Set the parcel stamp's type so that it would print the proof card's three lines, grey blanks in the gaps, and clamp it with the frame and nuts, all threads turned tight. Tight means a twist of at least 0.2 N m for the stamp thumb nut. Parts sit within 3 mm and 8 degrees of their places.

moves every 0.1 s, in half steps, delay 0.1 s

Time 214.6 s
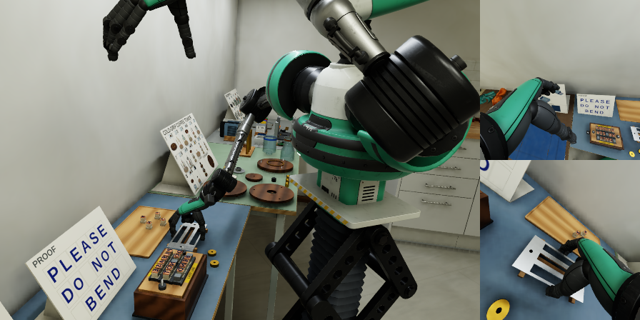C518 R467645508500600500402500518081t515498624i524593625m506594625r490540566l479539560e516548569 L463501396489594533594499533096t515512623i521394624m504394625r487393622l472396602e539507340

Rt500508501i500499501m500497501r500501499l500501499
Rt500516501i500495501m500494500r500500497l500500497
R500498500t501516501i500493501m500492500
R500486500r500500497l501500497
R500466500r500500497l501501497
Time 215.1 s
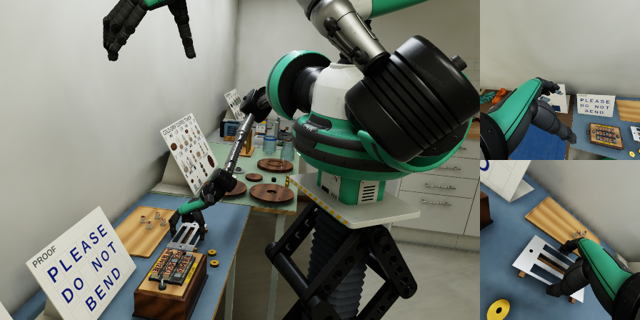C518 R467645508500600500402500518077t515502625i524593626m506593625r490540564l479539557e516547569 L463501396489594533594499533096t515512623i521394624m504394625r487393622l472396602e539507340

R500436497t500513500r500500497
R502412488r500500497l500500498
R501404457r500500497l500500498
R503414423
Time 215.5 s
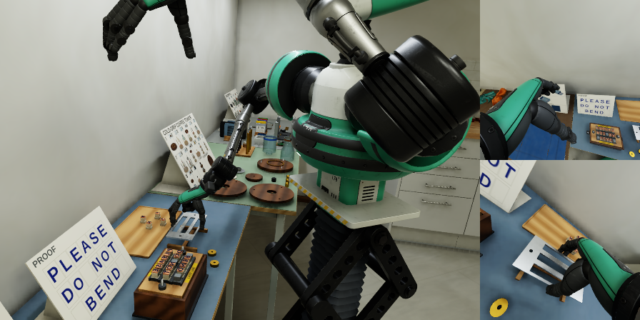C518 R466632507500600500402500518077t515502625i524593626m506593625r490540560l479540554e514538571 L463501396490594533594499533096t515512623i521394624m504394625r487393622l472396602e539507340

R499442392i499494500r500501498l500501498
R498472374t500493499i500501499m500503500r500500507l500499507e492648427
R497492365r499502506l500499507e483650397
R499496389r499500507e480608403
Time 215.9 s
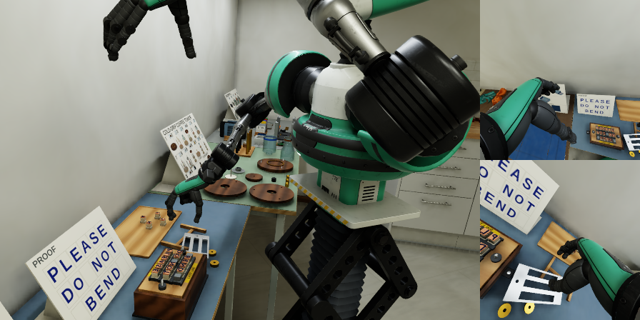C518 R466619482500600500402500519064t515509625i523589626m506588625r491540562l479539556e511564557 L463501396489594533594499533096t515512623i521394624m504394625r487393622l472396602e539507340

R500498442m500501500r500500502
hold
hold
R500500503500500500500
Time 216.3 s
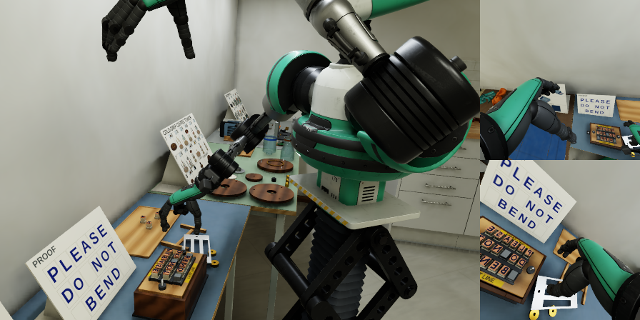C518 R466619471500600500402500519072t515504624i524590626m506590625r490541566l479539559e510570550 L463501396490594533594499533096t515512623i521394624m504394625r487393622l472396602e539507340

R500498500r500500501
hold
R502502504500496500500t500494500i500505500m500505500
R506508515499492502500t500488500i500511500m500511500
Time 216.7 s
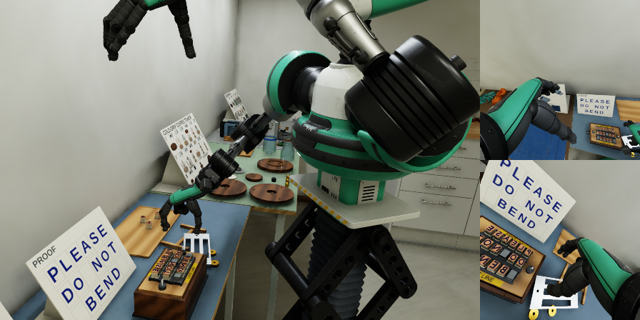C518 R466619471500600501402500519072t515504624i524590626m506590625r490540566l479539560e510570550 L463501396489594533594499533096t515512623i521394624m504394625r487393622l472396602e539507340

R515516532496482502500i500508500m500511500
R524524553496470502500i500506500
R532532566495462503500
R534540570495458503500
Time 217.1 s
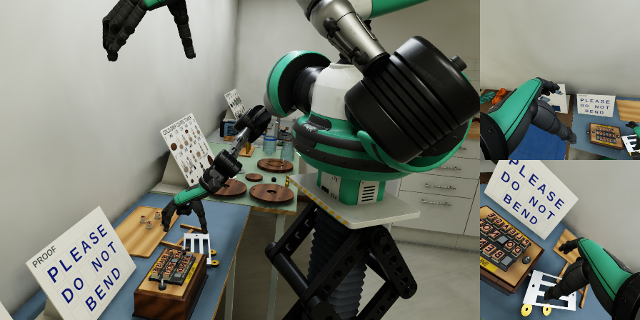C518 R469622478499600499400499505095t515492624i524600626m506602625r490540566l479539560e512561560 L463501396490594533594499533096t515512623i521394624m504394625r487393622l472396602e539507340

R528542558495460503500
R519544541496466502500
R511538524497476500500
R505524509497486500500
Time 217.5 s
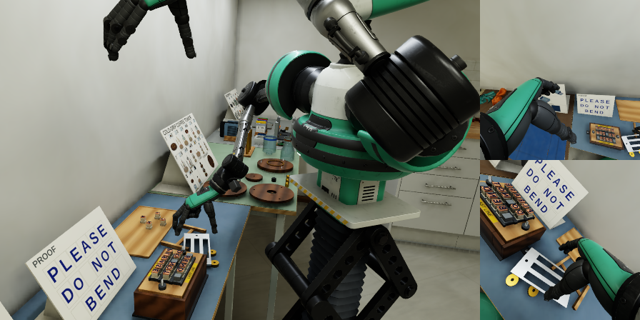C518 R475631490497600495403496476096t515492624i524602625m506602625r490540566l479539560e514540571 L463501396489594533594499533096t515512623i521394624m504394625r487393622l472396602e539507340

R502512501499492502500
R500506500
hold
hold
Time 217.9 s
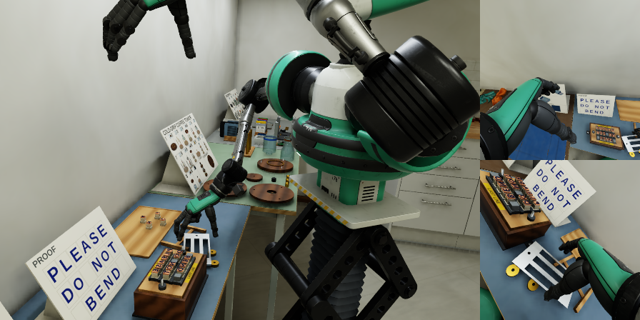C518 R476635491497600494405496469096t515492624i524602625m506602625r490540566l479539560e515539571 L463501396489594533594499533096t515512623i521394624m504394625r487393622l472396602e539507340

hold
hold
R500500500
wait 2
R501510498503500500500
R501522496504498501500
R499534494509498502500
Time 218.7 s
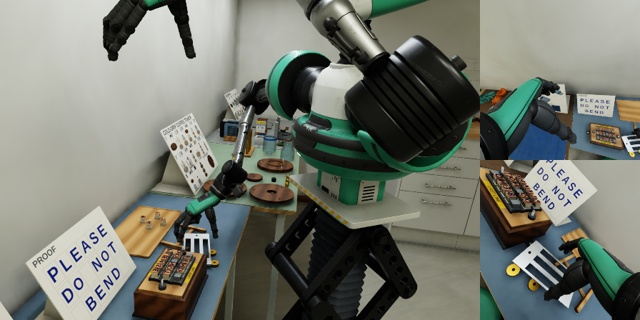C518 R476637491498600495405496469096t515492624i524602625m506602625r490540566l479539560e515541571 L463501396489594533594499533096t515512623i521394624m504394625r487393622l472396602e539507340

R498540496510498503500
R500534497
R500522500
R500510500
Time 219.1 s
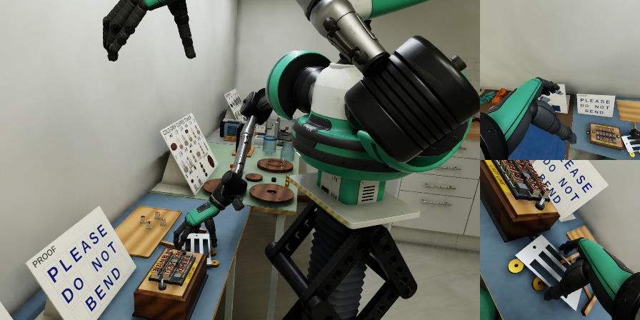C518 R476644490496600500406496467096t515492624i524602625m506602625r490540566l479539560e517549569 L463501396489594533594499533096t515512623i521394624m504394625r487393622l472396602e539507340

hold
hold
Rt500504500i500497500m500497500
Rt500509500i500492500m500492500
Rt500507501m500499500
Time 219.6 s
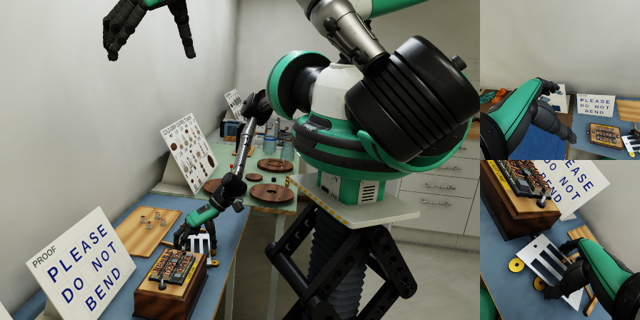C518 R475645491496600500406496467091t515494624i524600626m506601625r490540566l479539560e517550568 L463501396489594533594499533096t515512623i521394624m504394625r487393622l472396602e539507340

Rt500506501i500498500m500497500r500500499l500500499
Rt500510501i500497501m500496500r500500497l500500498
Rt500515501i499494501m500492500l501500497
Rt500512501i499492501r500500497
